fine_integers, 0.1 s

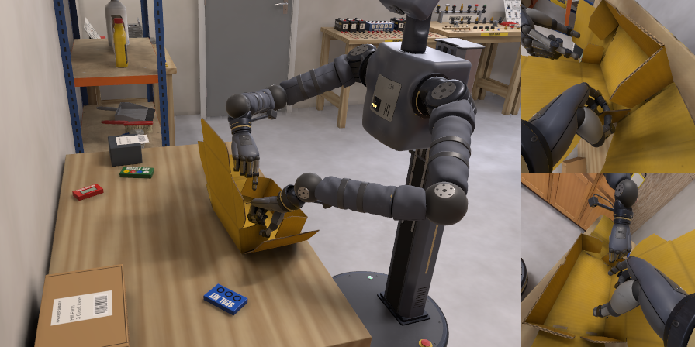R 534 -1 130, 0 6 -100, 6 100 6, 50, tips 15 3 126, 15 92 127, 7 43 73, -10 41 65, -21 39 59. L 566 170 51, 47 8 -88, -19 98 -1, 0, tips 17 -37 106, 20 -51 106, 6 -46 63, -10 -43 55, -22 -42 51. Base. Camera 928 1199 778, -30 -84 -45, -95 32 4
53369,-137,12973,-1015,-31372,-924,4985,1530,273,12573,1503,9172,12668,651,4345,7267,-971,4054,6492,-2094,3924,5851,56569,17025,5073,-2528,26355,542,0,1720,-3701,10571,1974,-5107,10639,630,-4563,6277,-1024,-4339,5540,-2196,-4203,5071,0,0,0

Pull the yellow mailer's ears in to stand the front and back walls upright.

52536,-2872,13191,-2368,-30862,-3170,6309,1530,-727,12473,1503,10072,12568,650,4347,7395,-973,4056,6611,-2108,3924,5972,56691,17191,4510,-2561,26407,643,38,1962,-5105,9702,2204,-3949,9897,628,-4599,6368,-1051,-4285,5556,-2153,-4201,5072,2,0,0
